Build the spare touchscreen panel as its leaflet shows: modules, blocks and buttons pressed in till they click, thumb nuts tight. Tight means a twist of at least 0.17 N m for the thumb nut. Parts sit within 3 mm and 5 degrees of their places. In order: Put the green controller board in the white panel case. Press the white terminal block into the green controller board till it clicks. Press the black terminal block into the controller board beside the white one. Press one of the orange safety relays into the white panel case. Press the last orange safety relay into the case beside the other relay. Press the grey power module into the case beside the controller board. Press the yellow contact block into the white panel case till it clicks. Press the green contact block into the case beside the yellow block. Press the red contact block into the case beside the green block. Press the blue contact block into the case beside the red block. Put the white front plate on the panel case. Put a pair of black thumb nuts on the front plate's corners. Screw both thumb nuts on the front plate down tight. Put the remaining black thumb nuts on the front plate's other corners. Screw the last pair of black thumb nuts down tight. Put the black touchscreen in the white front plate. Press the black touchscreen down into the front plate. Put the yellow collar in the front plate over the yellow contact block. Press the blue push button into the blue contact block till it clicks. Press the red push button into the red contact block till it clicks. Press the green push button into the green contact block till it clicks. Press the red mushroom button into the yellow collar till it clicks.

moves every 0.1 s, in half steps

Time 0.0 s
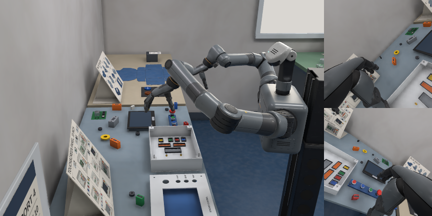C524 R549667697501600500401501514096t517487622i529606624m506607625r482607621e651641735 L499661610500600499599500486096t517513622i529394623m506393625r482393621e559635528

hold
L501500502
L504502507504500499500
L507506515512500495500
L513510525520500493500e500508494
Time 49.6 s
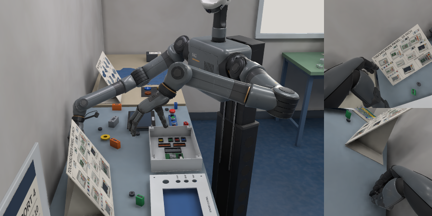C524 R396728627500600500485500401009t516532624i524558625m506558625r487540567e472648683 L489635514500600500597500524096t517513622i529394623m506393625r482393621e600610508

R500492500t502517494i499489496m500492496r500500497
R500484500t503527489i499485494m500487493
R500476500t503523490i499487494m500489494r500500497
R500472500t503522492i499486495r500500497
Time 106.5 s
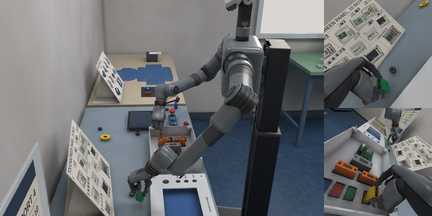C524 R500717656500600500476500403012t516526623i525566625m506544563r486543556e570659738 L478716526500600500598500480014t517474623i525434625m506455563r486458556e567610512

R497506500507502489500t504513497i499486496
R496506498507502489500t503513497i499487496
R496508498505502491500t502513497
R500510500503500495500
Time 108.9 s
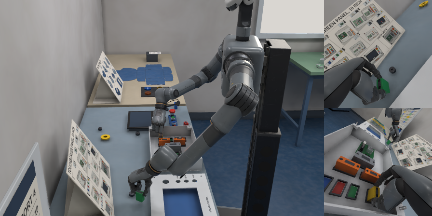C524 R500722656499600498475498403011t514527623i525565624m506544563r486543556e571661737 L478716526500600500598500480014t517474623i525434625m506455563r486458556e567610512

R498496501 L499500498
R498492501t505528491i498473489
Rt505527491i498474489
Rt505526492 L500498503
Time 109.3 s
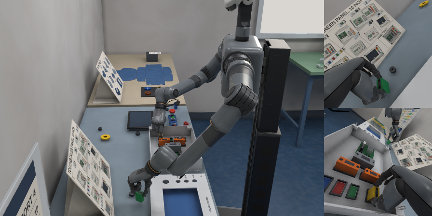C524 R500721657500600498475498403011t515527623i525566625m506544563r486543556e571661737 L478716526500600500598500480014t517474623i525434625m506455563r486458556e567610512

R500494500t505524492i498476490
Rt504523493i498477491 L500500500
Rt503517495i499482494 L501500504
R500496500t501506499i500494499 L502496524
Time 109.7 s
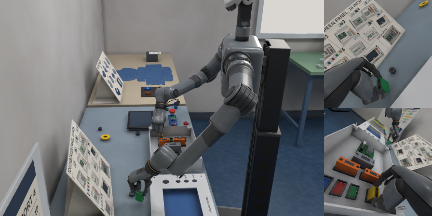C524 R500721656500600498475498403012t515526623i525566625m506544563r486543556e571661737 L478716527500600500598500480014t517474623i525434625m506455563r486458556e567609512

R500498500t500499500i500501500 L501490548
Rt500499500i500501500 L502484580498504501500t503484496i499514496
Rt500499500i500502500 L502480602499508498500
R501490502t500499500i500502500e499500498 L503478610499516498500e459470511
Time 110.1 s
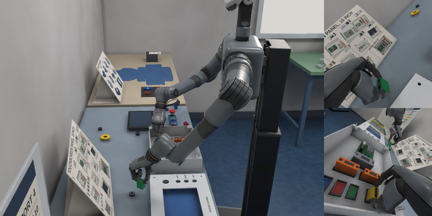C524 R500721657499600498475498403016t514524624i525568625m506544563r486543556e571660737 L478712546500600500597500476013t517474623i525434625m506455563r486458556e562605513

R501480502t501495500i501505500m500500502r500499502e501496504 L503478612500526500500
R501468502m500500506r500499505 L503480612502530499500t503486496i499514496
R500452500500504500500t501497500i500502500r500498507 L504480611500530497500i499513496
R499428508500522500500t501500500m500500506r500498506 L503478610499530498500
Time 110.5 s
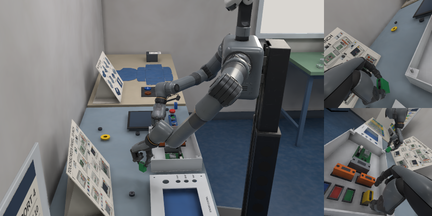C524 R500711657499600498472498404022t515520624i526572625m506544569r487541562e571659739 L479708571501600500589499455013t517474623i525433625m506455563r486458556e554602516

R498410525500540500500m500500505r500499505 L503478612500532500500
R495426556499548498500m500499505 L503478612502532499500t503485496i499515495
R492456587500552497500t501500500r500500502 L503476612500530500500
R490482603502552499500m500500502 L504478614500530500500
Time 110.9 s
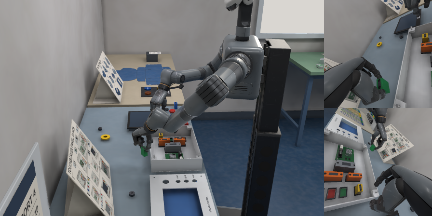C524 R498698671499600499438499421021t516520624i526572625m506543574r487540566e581656745 L480703596501600500576499435013t517474623i525434625m506455563r486458556e544604520

R486496608500550500500r500500501 L503480612499530498500t503484496i499516495e434504537
R486500611500550500500 L502478611499530498500t503483495e429498546
R486502611502550499500e556496508 L502476611500530500500e432498552
R488502610502550499500 L503478612502530499500e430498559
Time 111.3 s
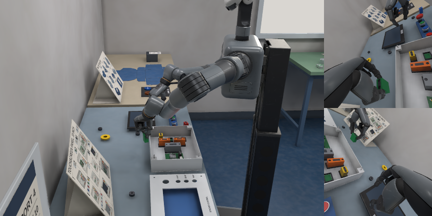C524 R495698696500600499413499451021t517520624i526572625m506544575r487540567e594654749 L480698621501600499559498419013t517473623i525433625m506455563r486458556e529605530

R488502610502550499500 L503480612500530500500e432492568
R488502610503550500500 L502476611500530500500e434486574
R488502610500552500500 L502478611500528500500e439484580
R488502610500552500500 L503478612500520500500
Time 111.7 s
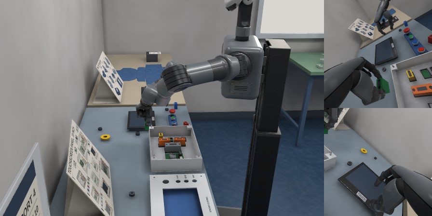C524 R492698720500600499401499488021t517520624i526572625m506544575r487540567e602654749 L481694645501600498540498409013t517473623i525433625m506455563r486458556e514603546

R488502607502548499500 L505478608500510500500
R491502586502540499500 L504482588
R494500558502528499500 L500486560
R495500528503514500500 L500492528
